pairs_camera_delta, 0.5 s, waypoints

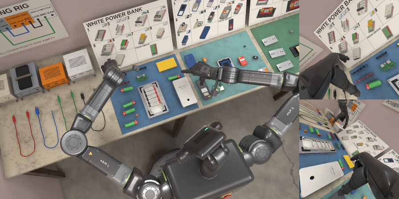R 213 -110 1287, -21 20 96, -84 -54 -7, 72, tips 15 -12 123, 16 106 124, 6 44 74, -10 41 66, -21 39 60. L -165 -126 1266, 1 33 94, 34 89 -31, 96, tips 15 12 123, 24 -105 124, 6 -106 125, -10 -40 66, -21 -39 60. Base. Camera 1279, -1 -33 -94

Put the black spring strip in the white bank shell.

R: position x=+0 y=+0 z=+0 rotation rx=+0.1 ry=+0.0 rz=+0.0 grip=-7 thumb thumb_x=+0 thumb_y=+5 thumb_z=+1 index index_x=+0 index_y=-4 index_z=+1 middle middle_x=+0 middle_y=+0 middle_z=+0 ring ring_x=+0 ring_y=+0 ring_z=+0 little little_x=+0 little_y=-1 little_z=+0 | L: position x=-4 y=-7 z=+18 grip=-15 thumb thumb_x=+0 thumb_y=-12 thumb_z=+1 index index_x=+0 index_y=+15 index_z=+1 middle middle_x=+0 middle_y=+13 middle_z=+0 ring ring_x=+0 ring_y=+0 ring_z=+0 little little_x=+1 little_y=+0 little_z=+1 | base forward=+0 left=+0 turn_left=+0.0
